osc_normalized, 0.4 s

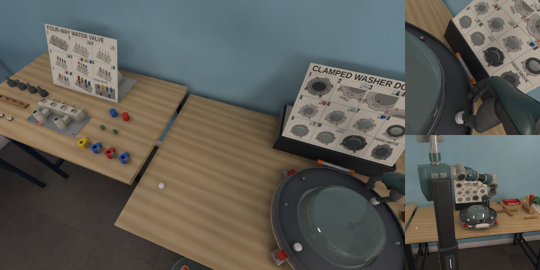R 437 -577 904, -1 -1 -100, 96 29 -1, 31, tips 17 25 124, 23 70 126, 7 70 125, -10 40 66, -21 39 59. Base. Camera 118 9 1609, 57 7 -82, 13 -99 0

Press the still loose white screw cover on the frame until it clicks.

[0.018, -0.013, 0.098, 0.002, 0.015, -0.002, 0.34, -0.015, -0.002, 0.001, 0.000, 0.000, 0.000, 0.000, 0.000, 0.000, 0.000, 0.000, 0.000, 0.000, 0.000, 0.000, 0.000, 0.000, 0.000]
